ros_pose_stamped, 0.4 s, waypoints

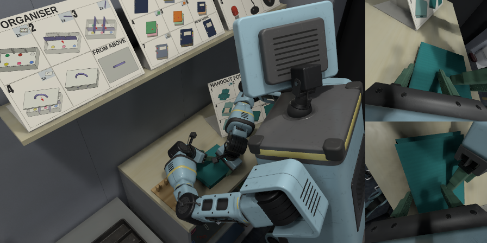R 362 -68 39, 34 -9 -94, 90 -24 35, 71. L 461 -101 36, -28 -72 -63, -96 26 12, 61. Base. Camera -24 754 1063, 45 -63 -63, -84 -54 -6
right_pose: {position: {x: 0.3625, y: -0.0676, z: 0.0387}, orientation: {x: 0.781, y: 0.599, z: 0.111, w: 0.140}}
right_gripper: {position: 0.0713}
left_pose: {position: {x: 0.4612, y: -0.1008, z: 0.0364}, orientation: {x: 0.568, y: -0.703, z: 0.212, w: 0.371}}
left_gripper: {position: 0.0608}
base: {forward: 0.0000, left: 0.0000, turn_left: 0.000}

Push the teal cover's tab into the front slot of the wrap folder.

right_pose: {position: {x: 0.3579, y: -0.0675, z: 0.0395}, orientation: {x: 0.781, y: 0.595, z: 0.116, w: 0.148}}
right_gripper: {position: 0.0703}
left_pose: {position: {x: 0.4590, y: -0.1000, z: 0.0335}, orientation: {x: 0.567, y: -0.705, z: 0.209, w: 0.371}}
left_gripper: {position: 0.0596}
base: {forward: 0.0001, left: 0.0000, turn_left: 0.000}
